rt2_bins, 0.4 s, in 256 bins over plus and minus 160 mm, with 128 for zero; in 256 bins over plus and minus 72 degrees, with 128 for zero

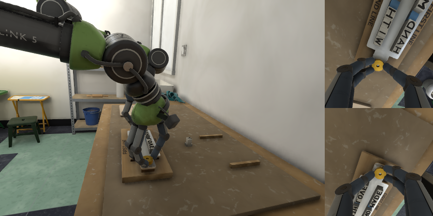R 456 -132 861, 0 0 -100, -89 -46 0, 19, tips 0 -18 144, 12 18 146, -12 18 146. L 457 95 861, 0 0 -100, -96 -29 0, 17, tips 0 17 145, 12 -17 146, -12 -17 146. Base. Camera 379 -472 1080, 28 92 -27, 96 -27 7

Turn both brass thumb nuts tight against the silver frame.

0 128 128 130 128 128 145 211 128 120 131 128 135 130 128 136 130 128 128 131 128 128 145 214 128 138 131 128 121 130 128 120 130 128 128 128
